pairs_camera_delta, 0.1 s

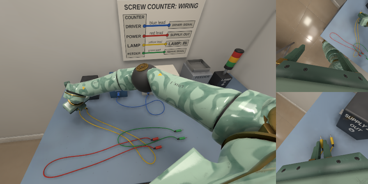R -333 86 622, -42 40 81, 56 -60 58, 10. L -446 103 144, 0 69 72, 85 -38 36, 110. Base. Head -31 46. Camera 559, 0 -69 -72

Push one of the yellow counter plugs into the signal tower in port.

R: position x=+29 y=-27 z=-29 rotation rx=+0.0 ry=+2.8 rz=+2.9 grip=-10 | L: position x=+0 y=+0 z=+0 rotation rx=+0.0 ry=-0.1 rz=+0.0 | base forward=+0 left=+0 turn_left=+0.0
